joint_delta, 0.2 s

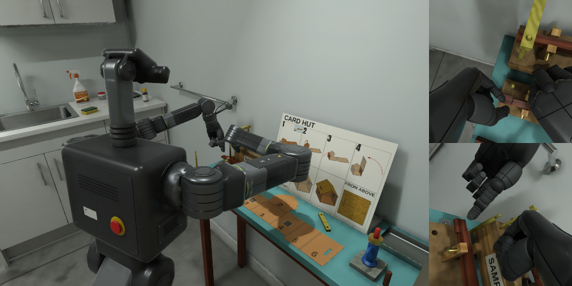R joints 89 27 -88 92 32 -54 48, 650 -34 86, 41 -6 -91, 79 51 33, 0, tips 21 44 80, 17 48 125, 6 44 74, -10 40 66, -22 39 60. L joints 88 14 -66 57 73 -88 67, 623 41 92, -40 -44 -80, -80 -25 54, 0, tips 15 -36 125, 16 -58 126, 6 -44 75, -10 -40 66, -21 -39 59. Torso joints 210. Base. Camera -357 -504 623, 78 47 -41, 50 -87 -5

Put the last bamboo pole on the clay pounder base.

R514547505567524465495500t500500500i500500500m500500500r500500500l500500501 L500550482630461476577513t500508500i499492500m499500500r500501500l500500500 B500500500
